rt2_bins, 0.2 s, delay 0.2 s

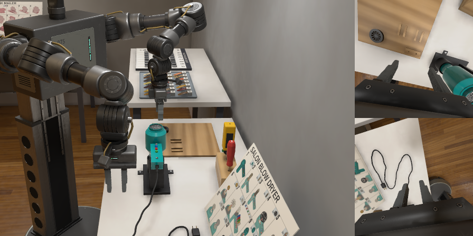R 669 -367 251, 0 0 -100, -78 -62 0, 29. L 391 203 190, 1 0 -100, 67 -74 1, 78. Base. Camera 1314 -1043 900, -50 75 -43, 82 56 2

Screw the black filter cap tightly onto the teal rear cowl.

0 128 128 128 128 128 128 188 111 155 110 128 128 152 75 128 128 128
